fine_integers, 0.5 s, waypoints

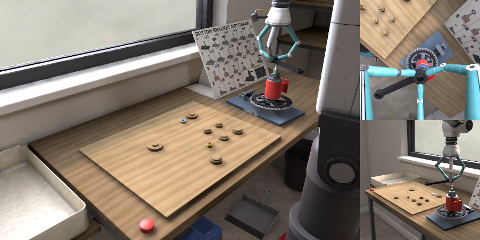R 292 -630 189, 0 0 -100, 2 -100 0, 27, tips 0 -18 166, 17 11 166, -18 11 168. Base. Camera 13 477 532, 46 -76 -46, -86 -52 0
29241,-63034,18874,-31390,-321,-5,2671,0,-1766,16650,1702,1081,16624,-1833,1114,16762,0,0,0

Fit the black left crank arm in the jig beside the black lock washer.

26330,-66340,18820,-31294,-2586,55,1169,0,-556,16075,-192,169,15705,469,12,15262,4,0,2
